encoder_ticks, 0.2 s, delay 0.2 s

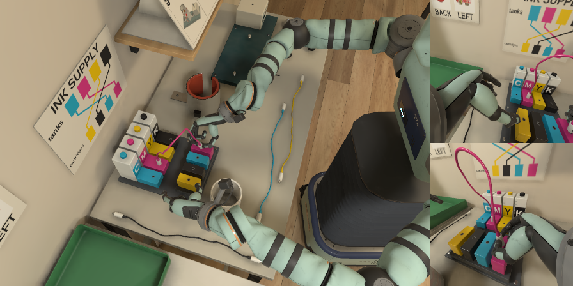R joints 90 37 -65 83 54 -59 128, 701 35 879, 23 68 -70, 95 -32 0, 2, tips 14 28 91, 15 49 91, 6 37 55. L joints 87 65 -64 77 101 -33 70, 741 188 933, 19 -77 -61, -97 -23 0, 48, tips 13 2 103, 12 -80 105, 6 -37 62. Torso joints 130. Base. Camera 652 519 1739, 1 -50 -87, -100 -1 0
3071,2469,1306,2991,2661,1377,3510,2,14,28,91,15,49,91,6,37,55,3033,2787,1319,2925,3196,1672,2843,48,13,2,103,12,-80,105,6,-37,62,130,0,0,2048

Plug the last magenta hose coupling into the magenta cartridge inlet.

3066,2475,1306,2997,2659,1378,3510,0,14,35,87,16,43,88,6,38,53,3034,2785,1319,2923,3197,1671,2842,48,13,2,103,12,-80,105,6,-37,62,130,0,0,2048
